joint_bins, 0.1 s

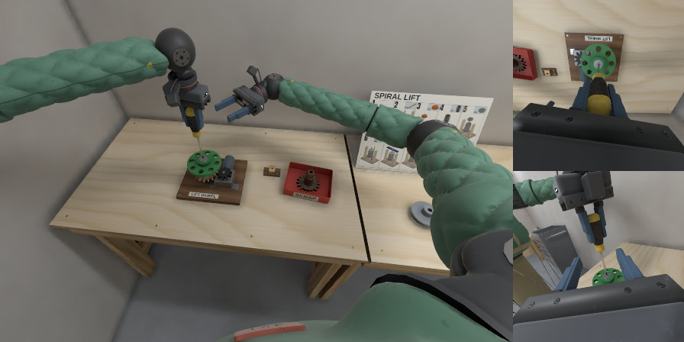R joints 57 46 -64 91 -27 71 -88, 760 -125 281, -35 93 -7, 94 35 0, 62. L joints 88 27 -88 106 -93 91 -138, 722 -25 290, 2 0 -100, 59 80 1, 29. Torso joints 766. Base. Head -18 49. Camera 139 -27 721, 62 -20 -76, -31 -95 0

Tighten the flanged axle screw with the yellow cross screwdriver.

128 128 128 128 128 128 128 144 128 128 128 128 128 128 127 1 128 128 128 128 128 128
